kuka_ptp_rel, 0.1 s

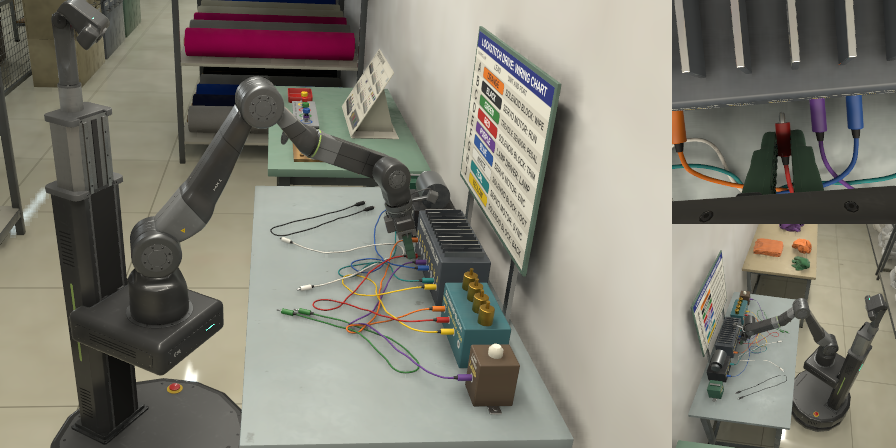R joints -44 42 69 -4 51 14, 572 387 57, 25 16 -96, 53 -85 0, 11. Torso joints 296. Base. Camera 1137 -1179 921, -40 81 -43, 88 47 5

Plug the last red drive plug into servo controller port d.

GRIP(0.4)
